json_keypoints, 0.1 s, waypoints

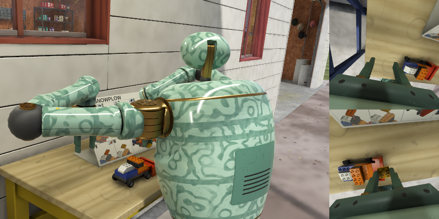R 401 25 122, 1 -2 -100, 38 -93 2, 31. L 357 319 169, 1 0 -100, 27 -96 0, 51. Base. Camera -621 733 590, 77 -59 -25, -59 -80 8
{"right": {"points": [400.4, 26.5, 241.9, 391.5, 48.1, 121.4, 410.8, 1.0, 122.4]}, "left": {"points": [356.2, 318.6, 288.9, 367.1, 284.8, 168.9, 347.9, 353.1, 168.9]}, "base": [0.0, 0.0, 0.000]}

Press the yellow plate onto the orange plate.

{"right": {"points": [370.7, 77.9, 252.4, 366.3, 95.1, 132.2, 377.9, 59.0, 132.6]}, "left": {"points": [355.8, 318.5, 288.9, 367.3, 284.5, 169.0, 347.7, 352.7, 168.8]}, "base": [-0.1, 0.0, 0.000]}
